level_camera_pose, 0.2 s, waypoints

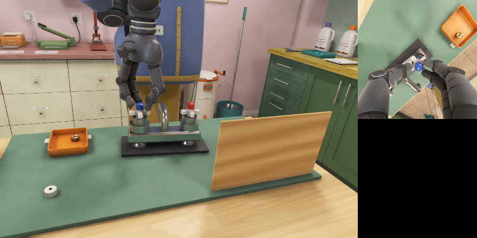R -86 252 662, -3 100 2, -83 -3 56, 23, tips 0 -24 176, 15 23 178, -15 22 178. Base. Camera 410, 3 41 91, 100 -6 0
R478563415497600502417497556023t500500500i500500500m500500500 B500500500

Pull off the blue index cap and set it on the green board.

R478563415497600502417497556021t500502500i500498500m500498500
